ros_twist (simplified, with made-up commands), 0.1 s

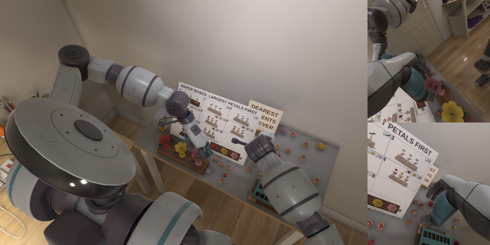R 599 -286 152, 0 0 -100, 99 -13 0, 61, tips 21 17 154, 34 99 155, 9 99 155. L 475 -40 159, 0 0 -100, 25 97 0, 43, tips 22 -26 153, 34 -90 155, 9 -90 154. Base. Camera -5 -331 1200, 46 33 -82, 49 -87 -8

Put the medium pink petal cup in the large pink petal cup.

right_twist: {linear: {x: 0.000, y: 0.000, z: 0.000}, angular: {x: 0.00, y: 0.00, z: 0.00}}
right_gripper: {position: 0.061}
right_thumb: {thumb_x: 0.000, thumb_y: 0.000, thumb_z: 0.000}
right_index: {index_x: 0.000, index_y: 0.000, index_z: 0.000}
right_middle: {middle_x: 0.000, middle_y: 0.000, middle_z: 0.000}
left_twist: {linear: {x: -0.001, y: -0.006, z: -0.016}, angular: {x: -0.01, y: 0.03, z: -0.01}}
left_gripper: {position: 0.042}
left_thumb: {thumb_x: 0.000, thumb_y: 0.000, thumb_z: 0.000}
left_index: {index_x: 0.000, index_y: 0.000, index_z: 0.000}
left_middle: {middle_x: 0.000, middle_y: 0.000, middle_z: 0.000}
cmd_vel: {linear: {x: 0.000, y: 0.000}, angular: {z: 0.00}}
